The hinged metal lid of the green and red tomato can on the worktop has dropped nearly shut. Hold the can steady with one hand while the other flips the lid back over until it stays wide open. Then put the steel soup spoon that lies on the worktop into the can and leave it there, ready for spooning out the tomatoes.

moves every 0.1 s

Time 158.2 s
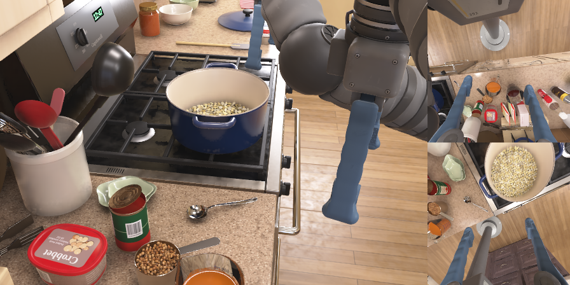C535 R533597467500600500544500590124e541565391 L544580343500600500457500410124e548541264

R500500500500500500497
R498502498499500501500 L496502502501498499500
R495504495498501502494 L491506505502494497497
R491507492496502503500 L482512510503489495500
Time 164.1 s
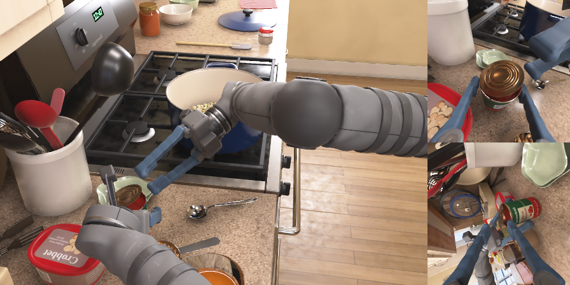C535 R471642416426539445532592523042e537580379 L462664416495562579600500507093e531620312

L500500500500500500477
hold
hold
hold
L500500500
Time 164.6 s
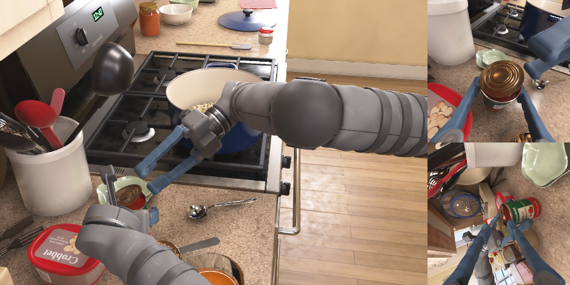C535 R471642416426539445532592523042e537580379 L462664416495562579600500507073e531620312

hold
hold
hold
hold
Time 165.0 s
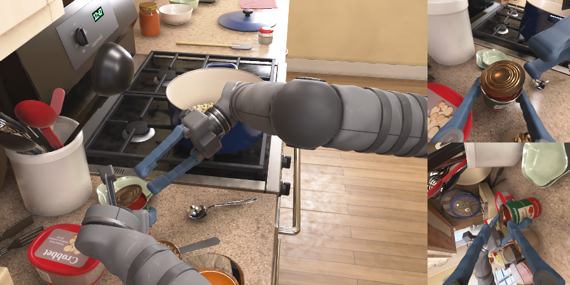C535 R471642416426539445532592523042e537580379 L462664416495562579600500507073e531620312

hold
hold
hold
hold
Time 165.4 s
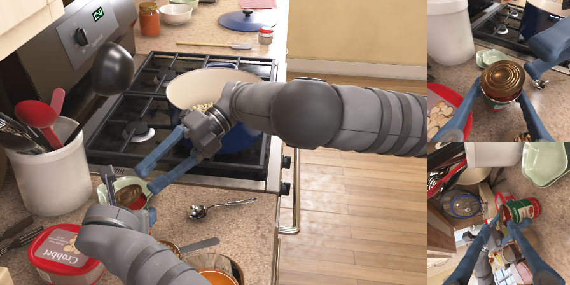C535 R471641416426539445532592523042e537580379 L462664416495562579600500507073e531620312

hold
hold
R494501497500501500500e502495499
R488501493500502500500e503493497
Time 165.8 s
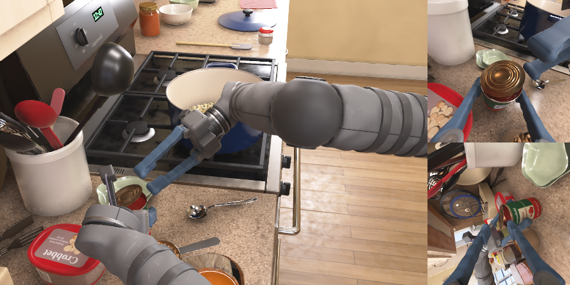C535 R471642416426539446532592523042e537580379 L462664416495562579600500507073e531620312

R482500491500503500500e503494494
R480498490
R480491493500502500500
R479483495e504490496
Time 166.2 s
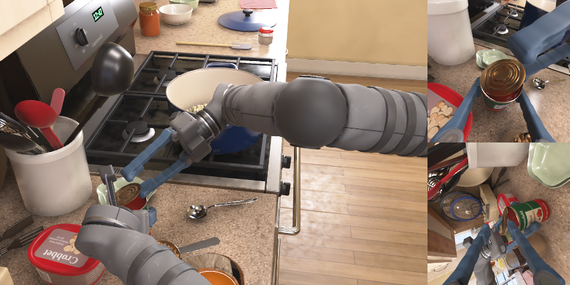C535 R465641413425539447532592522042e538578377 L462664416495562579600500507073e531620312

R476478497e504484503
R472477499e503485506
R467481500
R464486501
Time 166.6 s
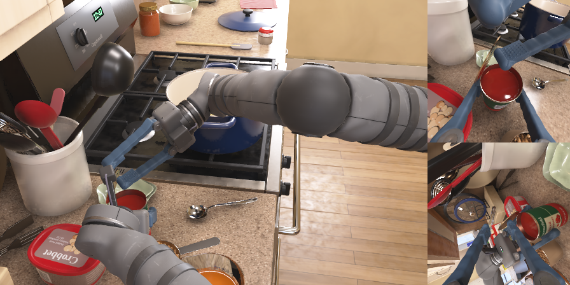C535 R456634413424539447532592522042e539575378 L462664416495562579600500507073e531620312

R462494503
R463501504
R467507505
R473510504
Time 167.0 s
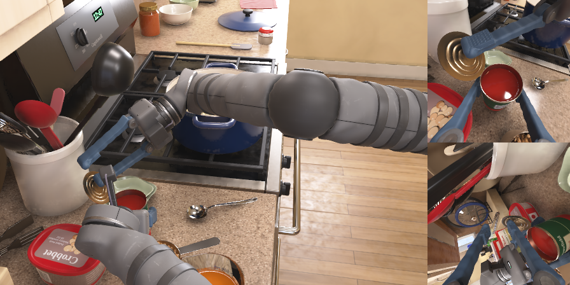C535 R444634414425539447532592522042e537578382 L462664416495562579600500507073e531620312

R482509503
hold
hold
hold
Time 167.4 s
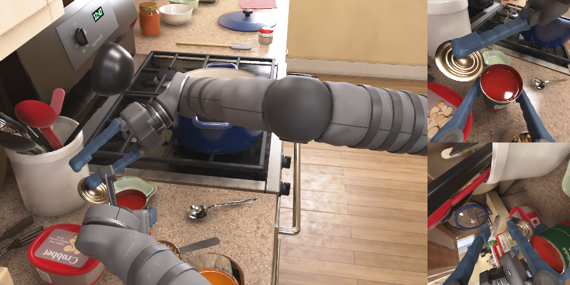C535 R441636414424539448532592522042e536581385 L462664416495562579600500507073e531620313

hold
R511500504501500500500
R523500508502499500500
R539502514506498501500
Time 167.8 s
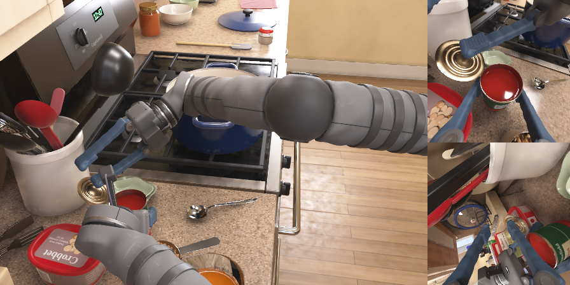C535 R445636416424540448532592523042e536581384 L462664416495562579600500507073e531620313

R550506517510495501500e505484498
R555510517515492502500e505483500
R555513516518489502497
R550516514520488503500
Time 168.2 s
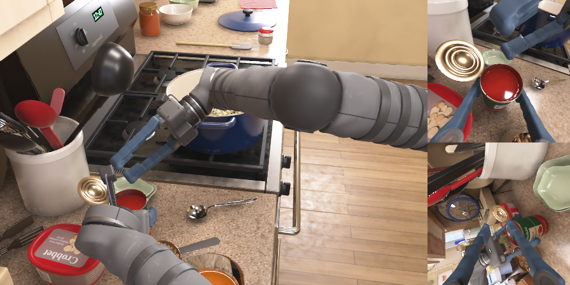C535 R461639421427546449528588539042e537576383 L462664416495562579600500507073e531620313

R545517512521486503500
R540518510522486503500
R537517509522485502500
R534517508521485502500
